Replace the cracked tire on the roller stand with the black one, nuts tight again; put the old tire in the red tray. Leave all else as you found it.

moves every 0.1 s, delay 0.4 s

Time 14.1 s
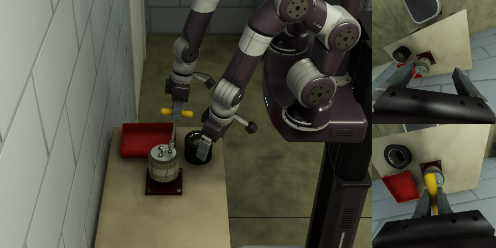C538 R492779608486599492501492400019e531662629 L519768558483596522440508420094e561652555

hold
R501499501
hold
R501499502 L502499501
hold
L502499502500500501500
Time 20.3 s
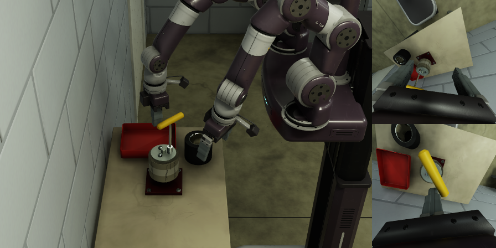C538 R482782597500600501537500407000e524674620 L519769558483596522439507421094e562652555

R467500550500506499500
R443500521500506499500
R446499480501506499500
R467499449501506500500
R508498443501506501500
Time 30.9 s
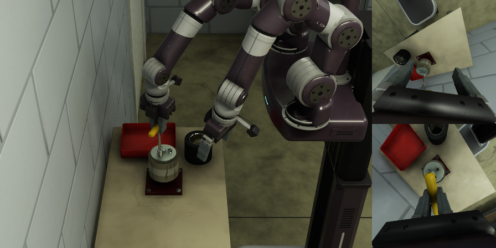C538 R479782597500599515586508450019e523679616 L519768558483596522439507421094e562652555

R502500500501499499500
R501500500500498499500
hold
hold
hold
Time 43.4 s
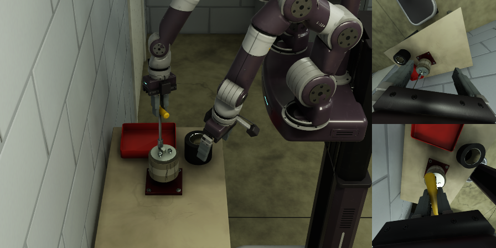C538 R480781616499599485587508548019e522669636 L519768558483596522439507421094e563652555

R501499497500497501500
R501499496499495501500
R501499496499502500500
R501499496499508499500
R501500498499501500500
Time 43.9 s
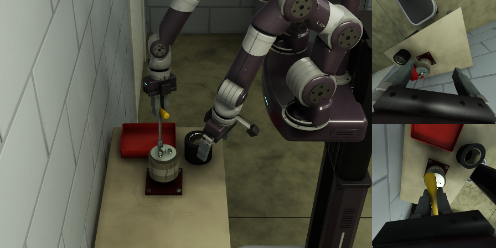C538 R480782615499599486587508549019e521670636 L519768558483596522439507421094e563652555

R501499499499493501500
R501500500499498500500
R501500501499506499500
R502500501499504499500
R502500502499499500500
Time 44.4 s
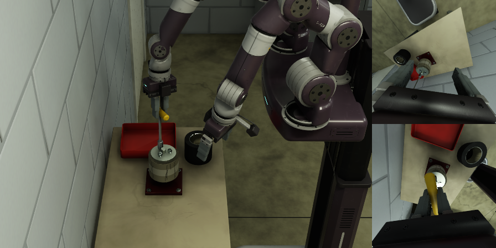C538 R479782614498599486586508550019e522670635 L519768558483596522439507421094e563652555

R502500502500498500500
R501499501
hold
hold
R502499499503500500500
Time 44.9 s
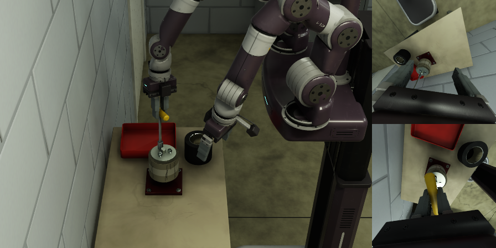C538 R479783614498599485588509548019e521670636 L519768558483596522439507421094e563652555

R502499497505500500500
R501499495506500499500
R501499493507500500500
R501499493507500500500
R501499494506500500500
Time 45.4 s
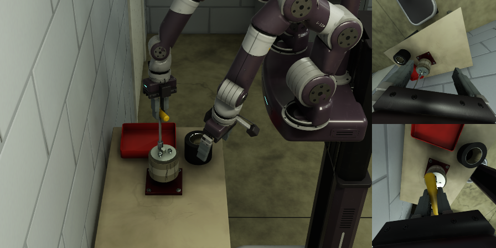C538 R479783613499600490587506548019e521671634 L519768558483596522439507421094e563652555

R501499497503500501500
R501499499501496501500
R501499501500476500500
R501499501500458500515
R501499501500469500500
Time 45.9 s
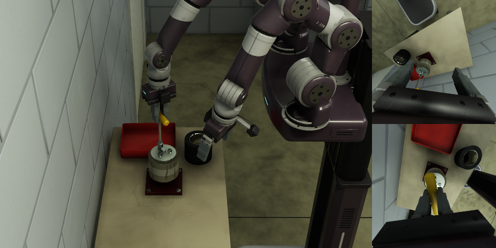C538 R479783610499600501587500548019e522673628 L519768558483596522439507421094e563652555

R501499501500489500500
hold
R501497501
R501484501
R501472499499500499500
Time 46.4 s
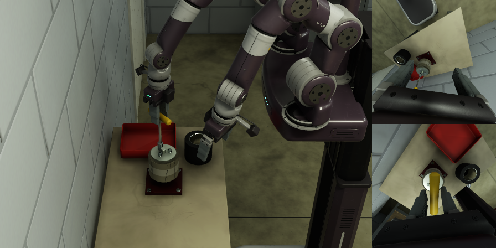C538 R479783610499600501558500581034e522673628 L519768558483596522439507421094e563652555

R499477491
R496489482500500499466
R494499476
R494504477
R497514487
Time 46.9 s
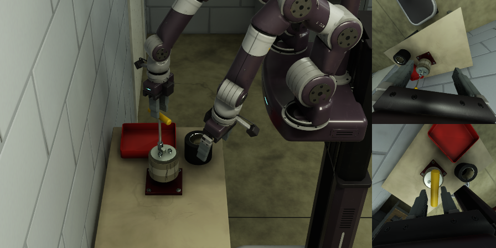C538 R479774607500600500558500581034e525668629 L520768558483596522439507421094e563652555

R502521496499501501500
R517515500499507501500
R532505505500513500500
R537499526500520500500
R531499550500525500500e506474524 Le500500500
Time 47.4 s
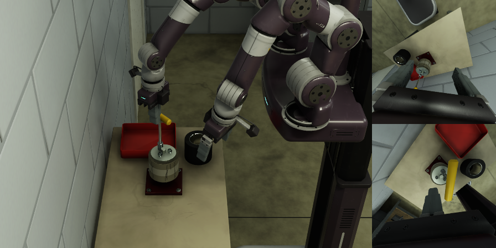C538 R476780599500600500559500581000e522675623 L519769558483596522439507421094e563652555

R498499557500527500500
R462499546500527500500
R443500512500528499500
R444500476501528499500
R474499448501528500500
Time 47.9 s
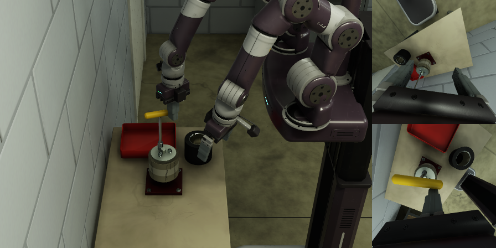C538 R488781616500600500585501552000e525666631 L520768558483596522439507421094e563652555

R513499439501527501500
R546498461500527502500
R563498496500527501500
R548498535499527500500
R519499560499528500500
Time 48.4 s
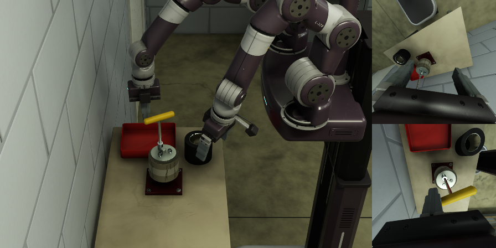C538 R471782603501600500600499502000e519677625 L519769558483596522439507421094e563652555

R479500556500528499500
R449500534500527499500
R442500495501527499500
R455499460501528500500
R492499443501528501500
